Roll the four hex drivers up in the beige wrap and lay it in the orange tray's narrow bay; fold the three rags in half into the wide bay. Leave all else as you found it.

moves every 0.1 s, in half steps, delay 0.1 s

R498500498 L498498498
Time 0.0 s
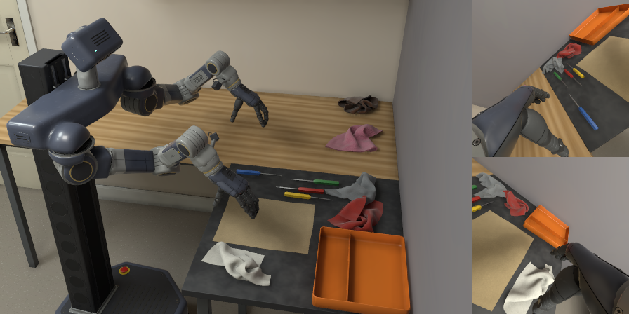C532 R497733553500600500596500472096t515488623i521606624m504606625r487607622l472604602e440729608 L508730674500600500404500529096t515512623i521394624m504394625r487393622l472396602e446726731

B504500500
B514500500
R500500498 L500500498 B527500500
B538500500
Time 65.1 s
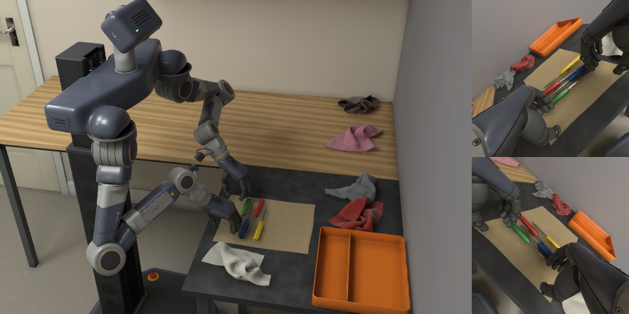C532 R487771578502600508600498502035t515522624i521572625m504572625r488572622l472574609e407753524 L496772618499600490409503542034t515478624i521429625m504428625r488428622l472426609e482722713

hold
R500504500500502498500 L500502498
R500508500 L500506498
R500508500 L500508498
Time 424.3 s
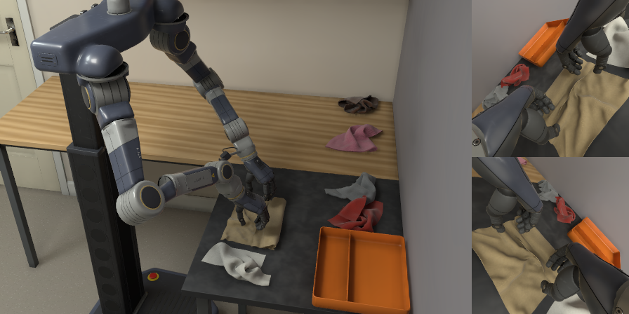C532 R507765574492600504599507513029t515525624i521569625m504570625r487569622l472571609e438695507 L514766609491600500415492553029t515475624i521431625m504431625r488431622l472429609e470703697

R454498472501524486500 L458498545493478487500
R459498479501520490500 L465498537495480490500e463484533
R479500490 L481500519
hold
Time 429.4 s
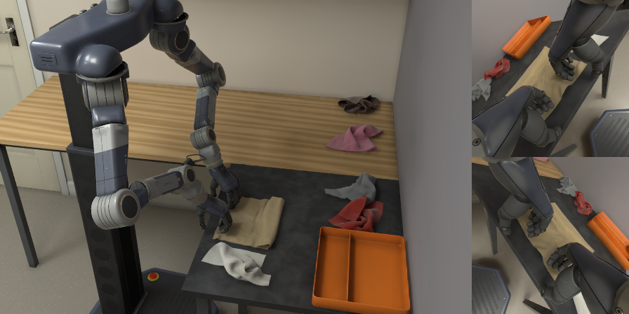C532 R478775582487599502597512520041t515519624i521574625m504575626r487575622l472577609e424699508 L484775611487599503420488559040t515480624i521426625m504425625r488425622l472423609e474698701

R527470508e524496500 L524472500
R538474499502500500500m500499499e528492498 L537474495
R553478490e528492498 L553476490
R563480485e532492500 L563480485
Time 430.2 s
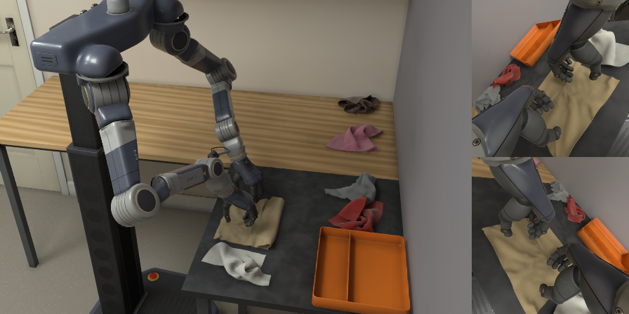C532 R498766580486599503597513520040t515519624i521574625m504574625r487575622l472577609e436697508 L504766608487599503420487559040t515480624i521426625m504425625r488425622l472423609e484694699

R553502488 L555500488
R551502488 L553500488
R547502490 L547502490
R543502491 L539504491
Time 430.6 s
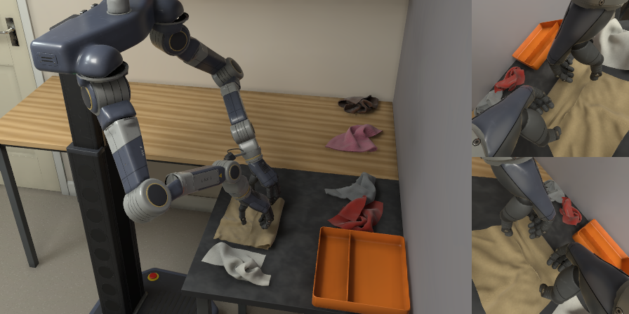C532 R512767577487599503597513520040t515519624i521574625m504574625r487575622l472577609e443695510 L518767604486599503420487559040t515480624i521426625m504425625r488425622l472423609e490692695

R539508493e533488509 L529508490e519492481
R530514496 L519512493
R516508497 L508508497
R504500498 L500502498
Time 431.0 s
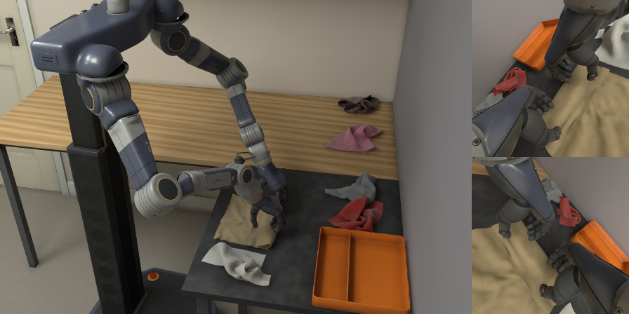C532 R520769576487599503597513520040t515519624i521574625m504574625r487575622l472577609e450693512 L524769603487599503420487559040t515480624i521426625m504425625r488425622l472423609e493691691

hold
hold
hold
hold
R498504502 L498504502
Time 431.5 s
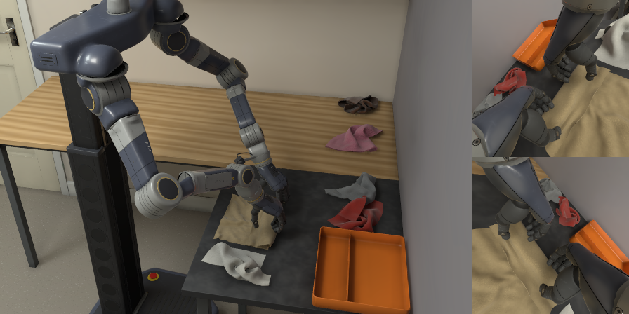C532 R520769576487599503597512520040t515519624i521574625m504574625r487575622l472577609e450693512 L524769603487599503420488559040t515480624i521426625m504425625r488425622l472423609e493691691

R498510502 L498508500
R498510500 L498510500
R498508500 L498508500
L498504500
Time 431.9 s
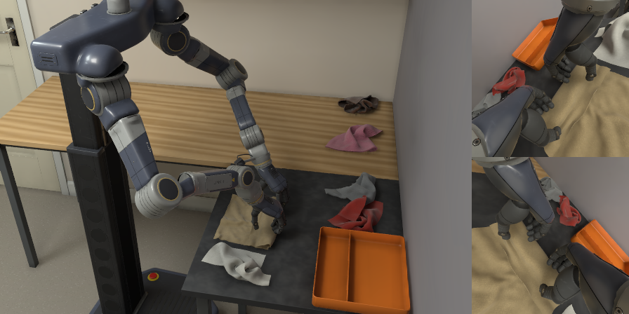C532 R520771576487599503597512520040t515519624i521574625m504574625r487575622l472577609e450694513 L524770603487599503420488559040t515480624i521426625m504425625r488425622l472423609e493692690

hold
Rm500501501
R498502500
hold
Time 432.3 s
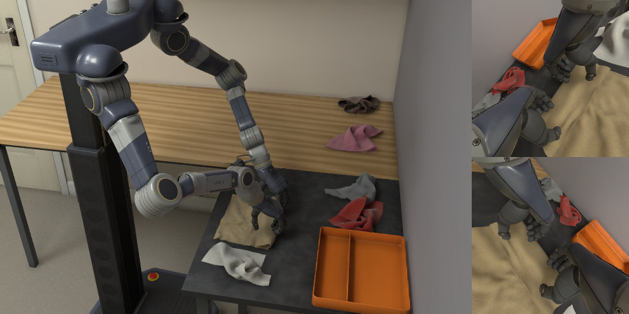C532 R520771576487599503597512520040t515519624i521574625m504574625r487575622l472577609e450694513 L524771603487599503420488559039t515480624i521426625m504426625r488425622l472423609e493692690

Ri500501501 L498502502i500499500
R492502501 L494502502
R486502503 L488502503i500499501
R482504503m500501501 L484502505
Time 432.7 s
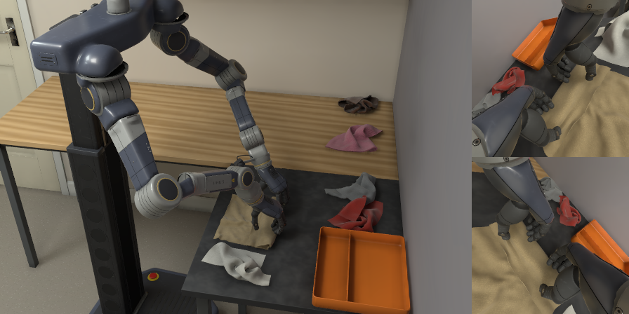C532 R520771576488599503597512520040t515519624i521574626m504574625r487575622l472577609e450694513 L524771603487599502420488559039t515480624i521426625m504426625r488425622l472423609e493692690

R482504503m500502501 L482502505
R482502503 L482502503i500499500
R482502503i500500499 L482502503m500499501
R484502503 L484502503i500500499
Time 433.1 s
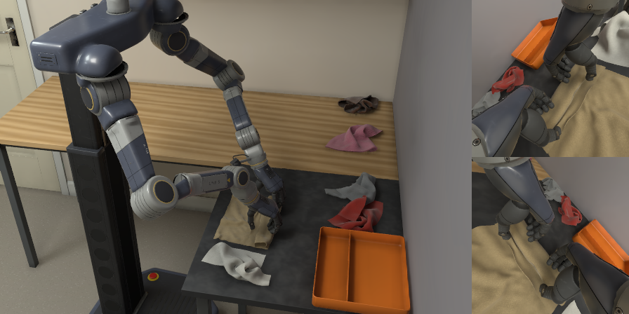C532 R517771577488599503597512520040t515519624i521575626m504574625r487575622l472577609e447695513 L521771603487599503420488559039t515480624i521425626m504426625r488425622l472423609e491693692

R484502503 L484500505
R482500503m500502501 L484500505m500498501
R482500503 L482500503
R484500503m500501500 L484498503
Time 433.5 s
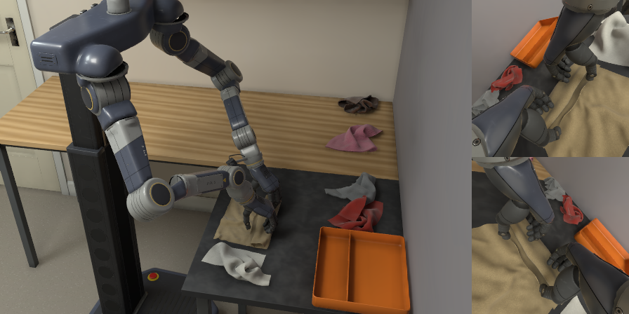C532 R513771577487599503597512520041t515519624i521575625m504575626r487575622l472577609e445696512 L518771604487599503420488559040t515480624i521426625m504425626r488425622l472423609e489694693

R484500505m500499499 L484498503m500501499
R488502503 L486500503
Ri500499501
R496502500 Li500500501
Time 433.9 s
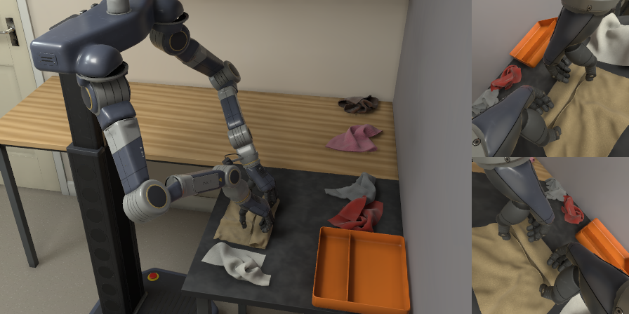C532 R511771578488599503597512520041t515519624i521574625m504575625r487575622l472577609e442697512 L515771605487599503420488559040t515480624i521426625m504426625r488425622l472423609e487695694

L500502500
hold
hold
Ri500501500
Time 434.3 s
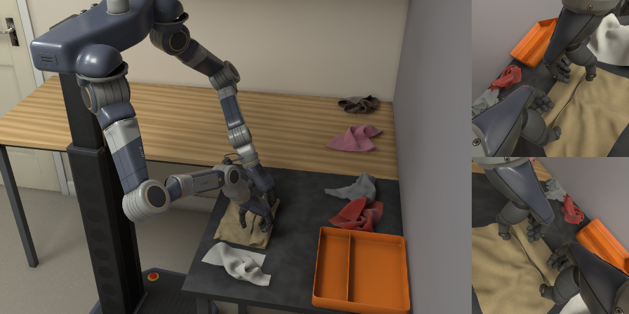C532 R511771578488599503597511520040t515519624i521573626m504575625r487575622l472577609e442697512 L515771605487599502420488559039t515480624i521426626m504426625r488425622l472423609e487695694

hold
hold
hold
hold
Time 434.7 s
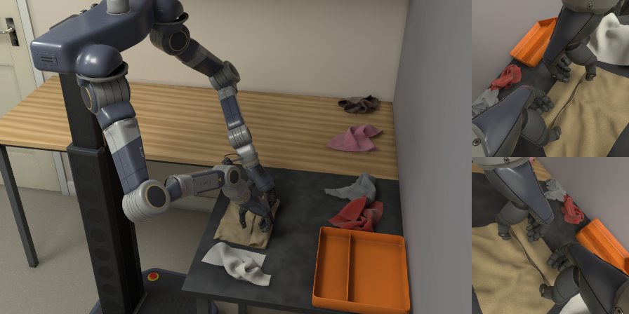C532 R511771578488599503597511520040t515519624i521574625m504575625r487575622l472577609e442697512 L515771605487599503420488559040t515480624i521425626m504426625r488425622l472423609e487695694

hold
Ri500501500
hold
Li500501499
hold
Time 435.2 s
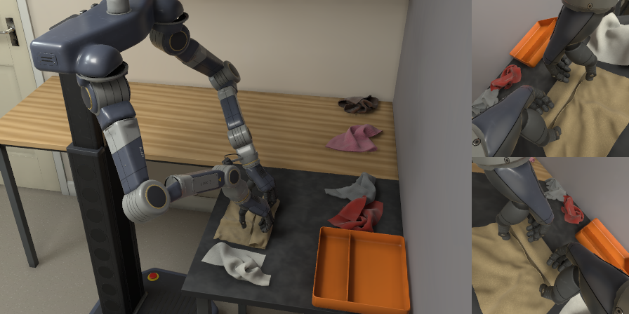C532 R511771578488599503597512520041t515519624i521574625m504575625r487575622l472577609e442697512 L515771605487599503420488559040t515480624i521425626m504426625r488425622l472423609e487695694

hold
hold
hold
hold
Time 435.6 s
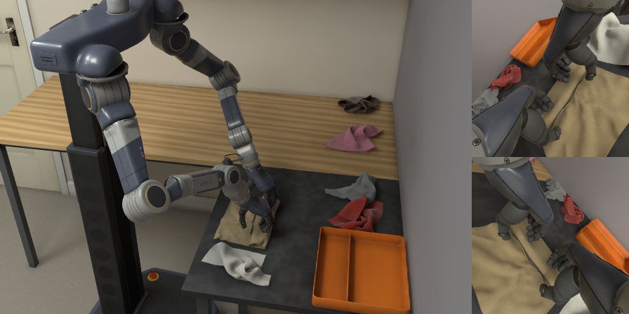C532 R511771578488599503597512520041t515519624i521574625m504575625r487575622l472577609e442697512 L515771605487599503420488559039t515480624i521426625m504426625r488425622l472423609e487695694

hold
hold
Li500500501
hold
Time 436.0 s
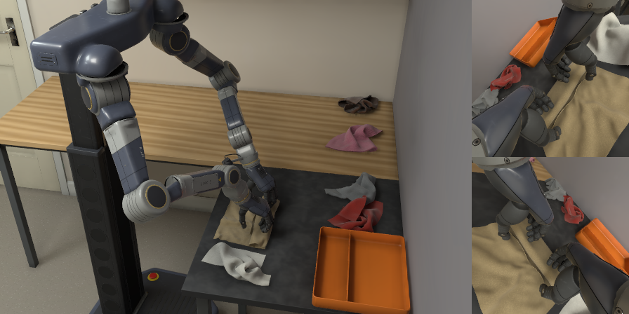C532 R511771578488599503597512520041t515519624i521574625m504575625r487575622l472577609e442697512 L515771605487599503420488559039t515480624i521426625m504426625r488425622l472423609e487695694

hold
hold
Ri500501501
hold
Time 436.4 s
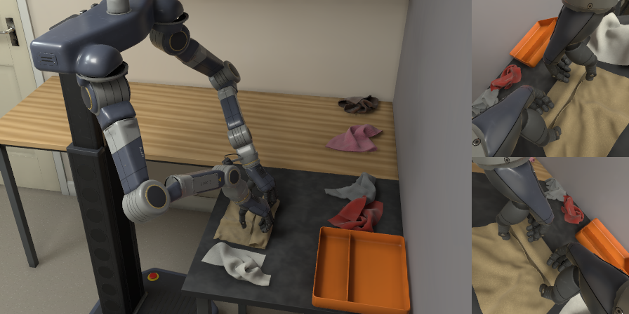C532 R511771578488599503597512520041t515519624i521574625m504575625r487575622l472577609e442697512 L515771605487599503420488559040t515480624i521425626m504426625r488425622l472423609e487695694

hold
hold
hold
Li500501499
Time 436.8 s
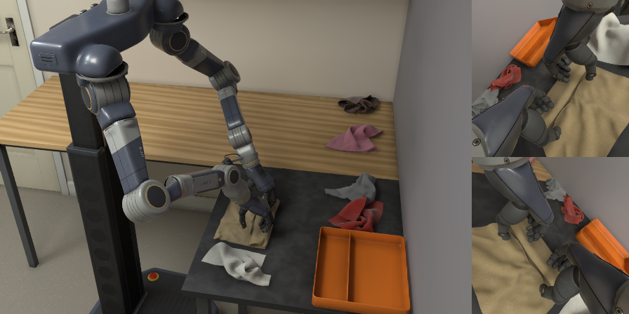C532 R511771578488599503597511520041t515519624i521574626m504575625r487575622l472577609e442697512 L515771605487599503420488559040t515480624i521425626m504426625r488425622l472423609e487695694

hold
Ri501501499
hold
hold
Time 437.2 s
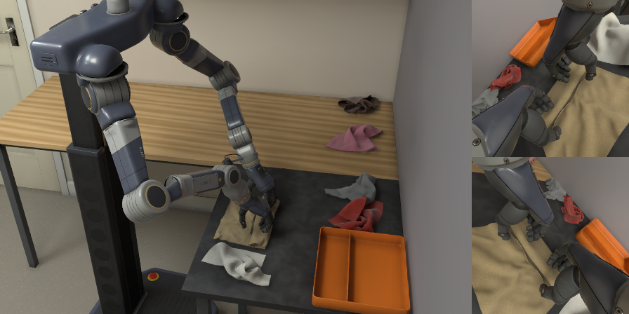C532 R511771578488599503597512520041t515519624i521574625m504575625r487575622l472577609e442697512 L515771605487599503420488559039t515480624i521426625m504426625r488425622l472423609e487695694

hold
hold
hold
Ri499500501 Li500500501
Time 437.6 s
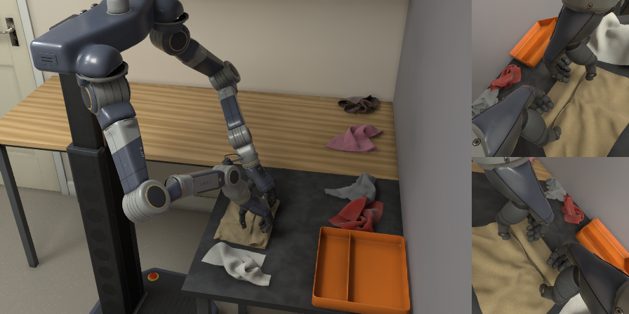C532 R510771578487599503597512520041t515519624i522575625m504575625r487575622l472577609e442697512 L515771605487599503420488559039t515480624i521426625m504426625r488425622l472423609e487695694

hold
hold
hold
hold
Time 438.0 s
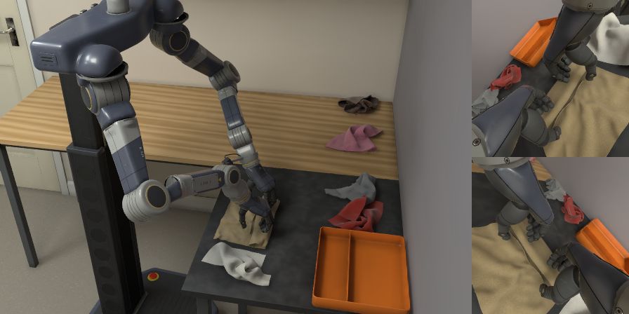C532 R511771578488599503597512520041t515519624i521575626m504575625r487575622l472577609e442697512 L515771605487599503420488559040t515480624i521425626m504426625r488425622l472423609e487695694

hold
hold
hold
hold
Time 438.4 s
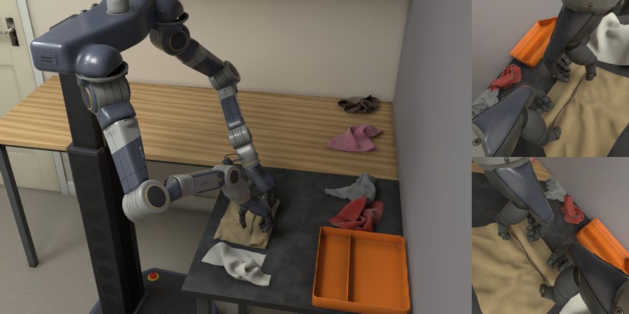C532 R511771578488599503597512520041t515519624i521574626m504575625r487575622l472577609e442697512 L515771605487599503420488559040t515480624i521426626m504426625r488425622l472423609e487695694

hold
Li501501499
Ri501500500
hold
hold
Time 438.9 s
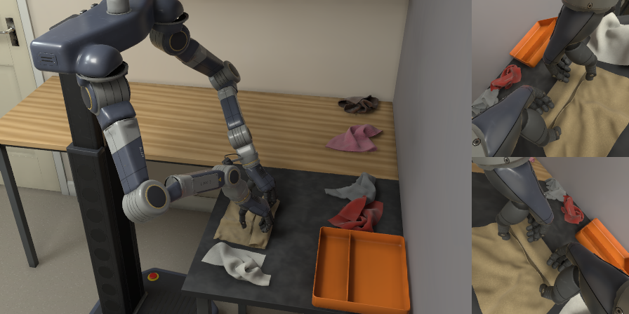C532 R511771578488599503597512520041t515519624i521574626m504575625r487575622l472577609e442697512 L515771605487599503420488559039t515480624i522426625m504426625r488425622l472423609e487695694

hold
Li499500500
Ri499500500
R492502501 L492500501
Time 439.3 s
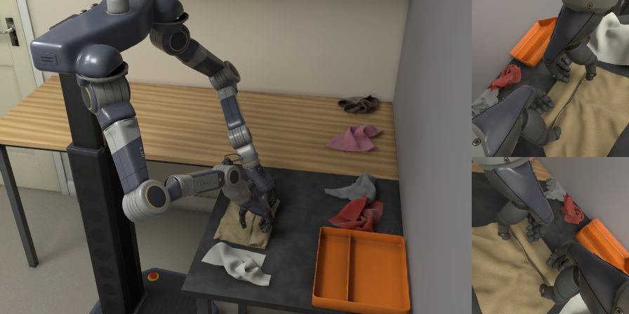C532 R511771578487599503597512520040t515519624i522574625m504575625r487575622l472577609e442697512 L515771605487599503420488559039t515480624i522426625m504426625r488425622l472423609e487695694

R484502503 L484500503
R480502504e498498498 L482500505i500500501
R480502504e498498498 L482500505
R482504503i500501500 L482500505
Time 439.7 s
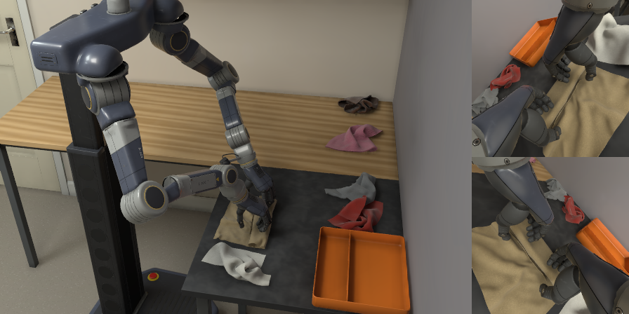C532 R508771579488599503597511520040t515519624i521573625m504575625r487575622l472577609e441697511 L512771605487599503420488559040t515480624i521425625m504426625r488425622l472423609e485695695

R480504502 L482502505
R480504502 L480502502
R482504503 L480504504i500502500e502500502
R482502503 L480504504e502498502
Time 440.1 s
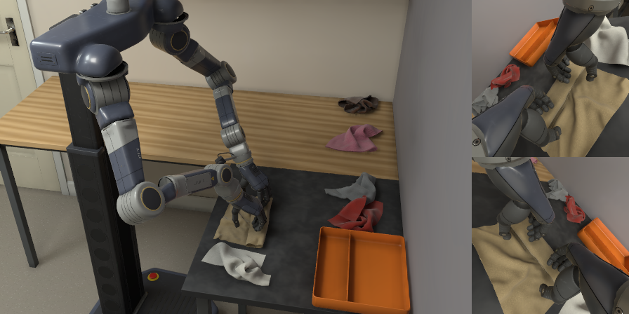C532 R505771579488599503597511520040t515519624i521574625m504573624r487575622l472577609e439698511 L509770606487599502420489559039t515480624i521426626m504426625r488425622l472423609e483696696

R482502503m500502502 L484504505e496500502
Rm500502502 L488504503i500499500
Li500498500m500499501
Rm499503501
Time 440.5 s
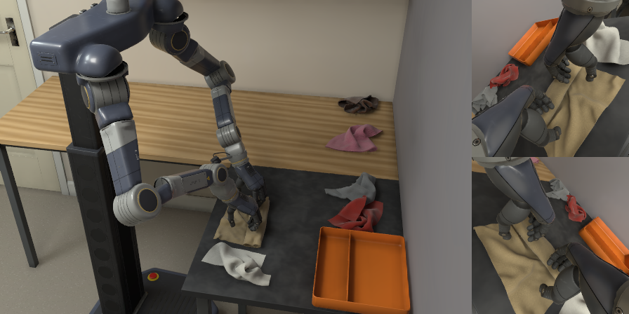C532 R502771580487599503597512520040t515519624i521574625m504573625r487575622l472577609e437698511 L506771606487599502420488559038t515480624i521428626m504427624r488425622l472423609e483696697

R498502500 Li500498500m500498502
Lm500497502
hold
Lm500496502
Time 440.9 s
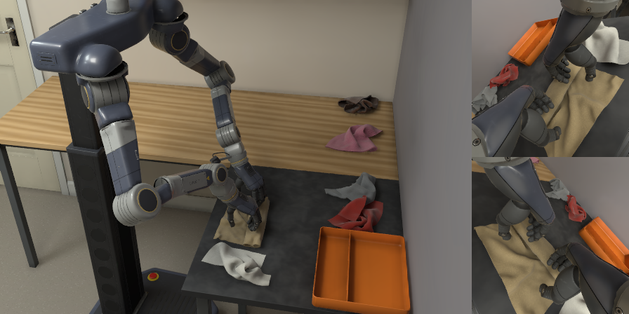C532 R501771580487599503597512520040t515519624i521574625m504574626r487575622l472577609e437698511 L505771606487599502420488559038t515480624i521426625m504428625r488425622l472423609e483696697

R500496500m500503500 L502500502
R504484498498500502500 L506490502502500500500m499496501
R508478497 L510484503m499496501
R514486495m501499499 L514488499
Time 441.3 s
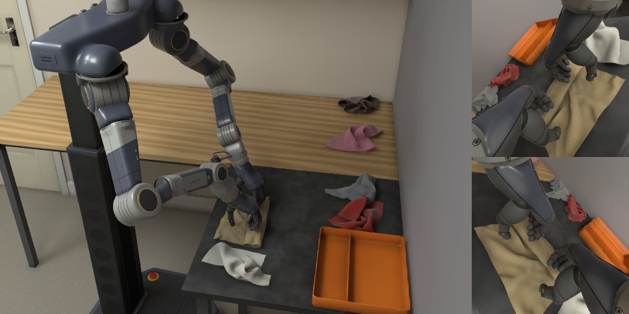C532 R502770580487599502597512520041t515519624i521574625m503576626r487575622l472577609e437698510 L506770607487599503420488559040t515480624i521426625m504425626r488425622l472423609e483695697

R520494496 L518494495m500501499
R525498494m500498500 L520496496m501502499
R523498494 L518498495
R518498495 L514498495m500501500
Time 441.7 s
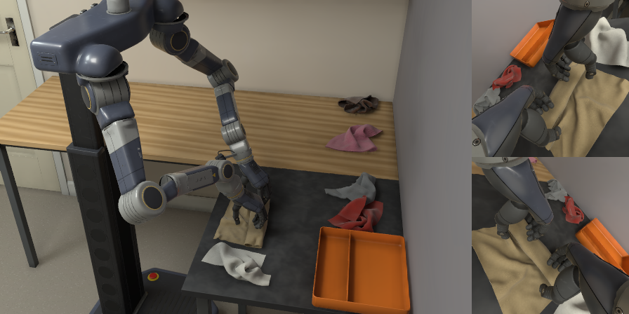C532 R506768578486599502597513520041t515519624i521574625m504575625r487575622l472577609e441697510 L510768606487599503420488559040t515480624i521425625m504424625r488425622l472423609e486694696

R512500499 L508500497500500500500
R506504498 L502504500
R500506498 L498506502
hold
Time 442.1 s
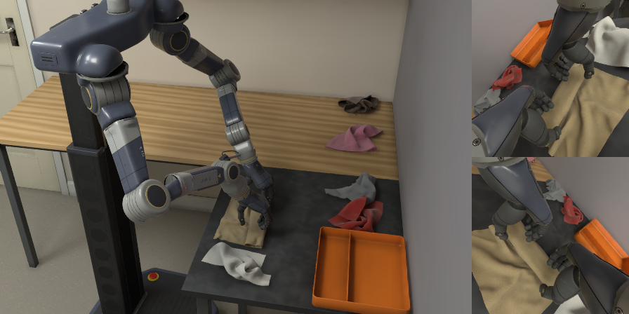C532 R510768578486599502597513520040t515519624i521574625m504574625r487575622l472577609e443696511 L513768605487599503420487559040t515480624i521425625m504425625r488425622l472423609e487694695

L498500500
hold
hold
hold
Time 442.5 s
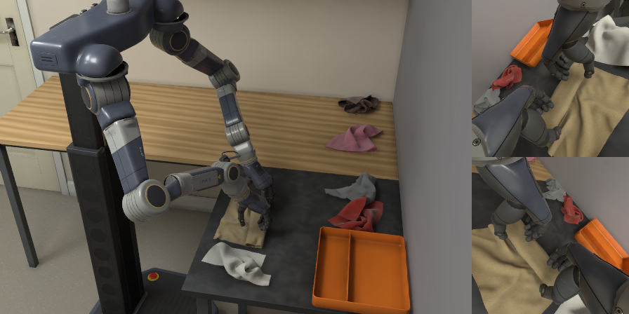C532 R509769578487599502597513520040t515519624i521574625m504574625r487575622l472577609e442696511 L513769606487599503420487559040t515480624i521425625m504425625r488425622l472423609e487694695

hold
hold
hold
hold
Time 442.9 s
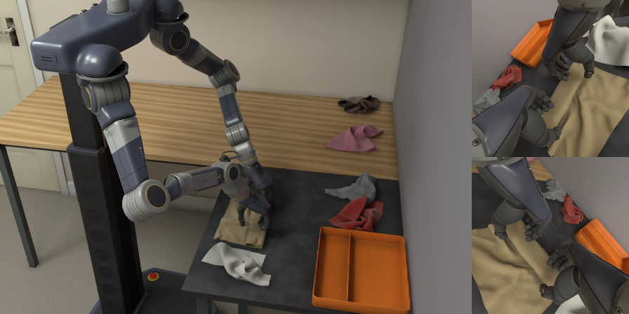C532 R509769578487599502597513520040t515519624i521574625m504574625r487575622l472577609e442696511 L513769605487599503420487559040t515480624i521425625m504425625r488425622l472423609e487694695

hold
hold
hold
hold
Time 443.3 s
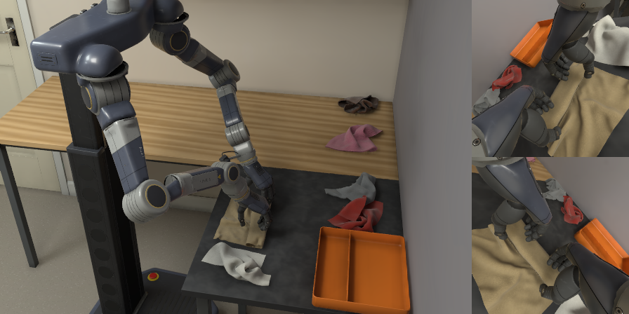C532 R509769578487599502597513520040t515519624i521574625m504574625r487575622l472577609e442696511 L513769605487599503420487559040t515480624i521425625m504425625r488425622l472423609e487694695

hold
hold
hold
hold
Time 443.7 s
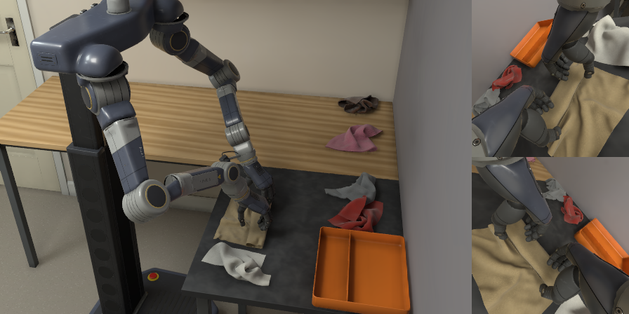C532 R509769578487599502597513520040t515519624i521574625m504574625r487575622l472577609e442696511 L513769605487599503420487559040t515480624i521425625m504425625r488425622l472423609e487694695

hold
hold
hold
hold
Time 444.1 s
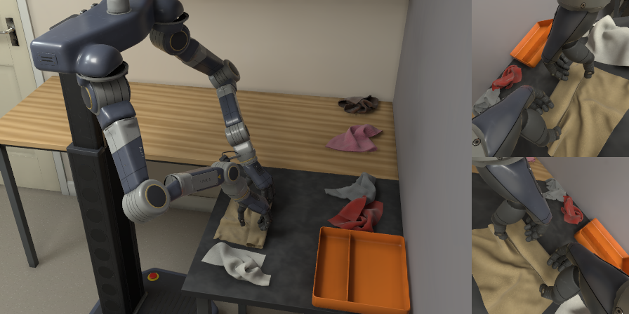C532 R509769578487599502597513520040t515519624i521574625m504574625r487575622l472577609e442696511 L513769605487599503420487559040t515480624i521425625m504425625r488425622l472423609e487694695

hold
hold
hold
hold
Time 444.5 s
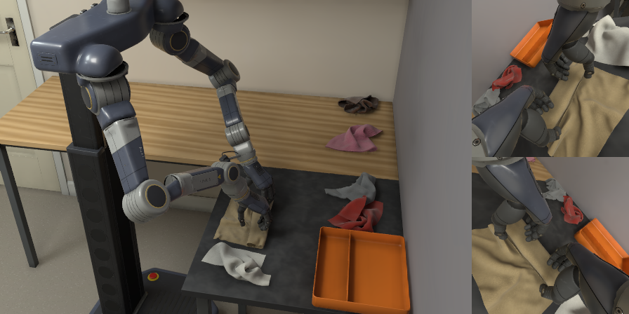C532 R509769578487599502597513520040t515519624i521574625m504574625r487575622l472577609e442696511 L513769605487599503420487559040t515480624i521425625m504425625r488425622l472423609e487694695

hold
hold
hold
hold
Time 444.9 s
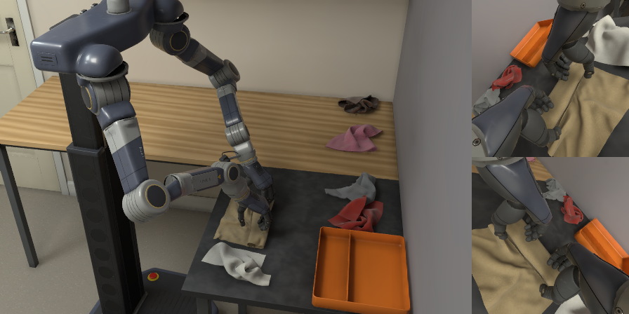C532 R509769578487599502597513520040t515519624i521574625m504574625r487575622l472577609e442696511 L513769605487599503420487559040t515480624i521425625m504425625r488425622l472423609e487694695

hold
hold
hold
hold
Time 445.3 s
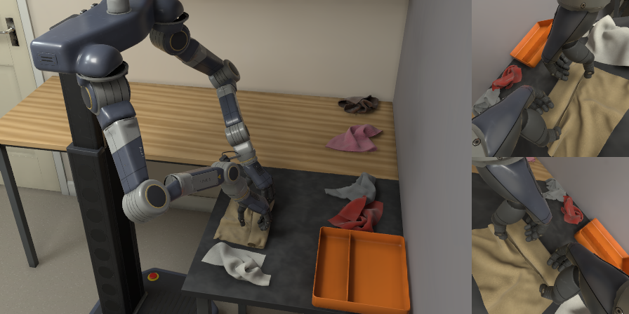C532 R509769578487599502597513520040t515519624i521574625m504574625r487575622l472577609e442696511 L513769605487599503420487559040t515480624i521425625m504425625r488425622l472423609e487694695

hold
hold
hold
hold
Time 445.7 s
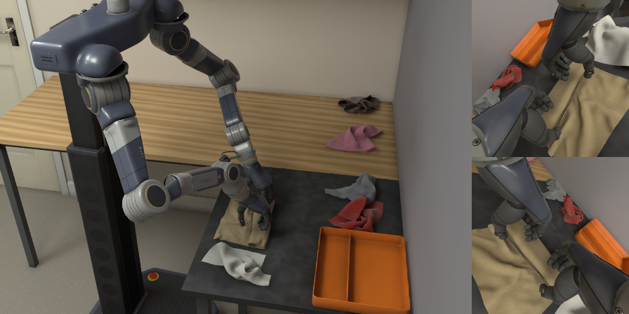C532 R509769578487599502597513520040t515519624i521574625m504574625r487575622l472577609e442696511 L513769605487599503420487559040t515480624i521425625m504425625r488425622l472423609e487694695

R498504502 L498504500
R498508502 L498508500
R498508500 L498508500
R498508500 L498508500
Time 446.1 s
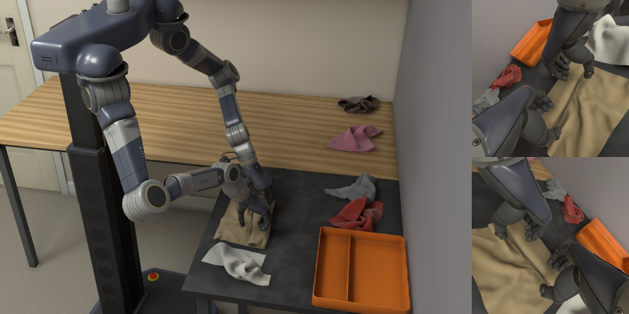C532 R509769578487599502597513520040t515519624i521574625m504574625r487575622l472577609e442697512 L513770605487599504420487559040t515480624i521425625m504425625r488425622l472423609e486695695

hold
hold
L498500502
Li500501500
